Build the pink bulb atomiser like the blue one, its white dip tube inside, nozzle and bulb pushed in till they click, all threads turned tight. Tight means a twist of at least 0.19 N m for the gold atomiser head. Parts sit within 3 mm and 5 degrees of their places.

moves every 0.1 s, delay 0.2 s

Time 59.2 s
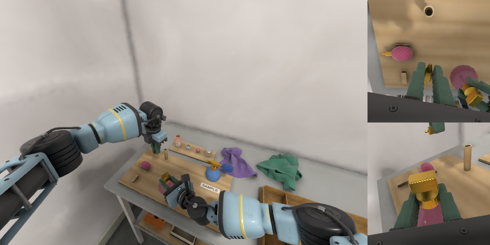C534 R477640349434524571574501568029e577594282 L470626374499600500579500439014e419566315

L534508470499505500500
R501501500 L523508476499503500500
L511508483500502499500
L502508488
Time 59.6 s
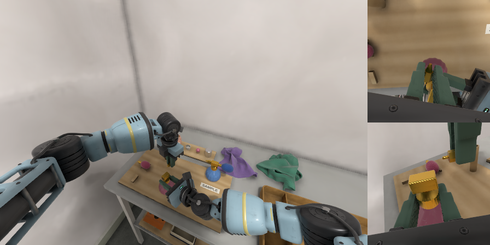C534 R477640349429524566568500573029e579594282 L486630359500600500573500432014e423570315

L498505494
hold
hold
hold
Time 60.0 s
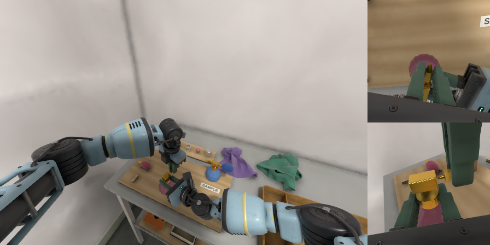C534 R477640349429524566568501573029e579594282 L488633355500600500573500431014e422573314

hold
L502500502
L503501504
hold
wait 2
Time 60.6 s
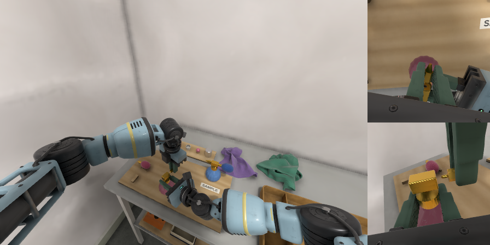C534 R477640349429524566568501573029e579594282 L488633356500600500573500431014e423573315

L499500499501499500500
L498500497
L497500497500499500500
L498500498
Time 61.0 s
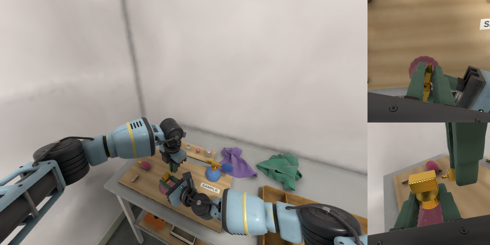C534 R477640349429524566568501573029e579594282 L488633355501600501573500432014e423573315

L498500498
L498500498
R502501502 L497500497
R504501504499501500500 L495500495499500501500
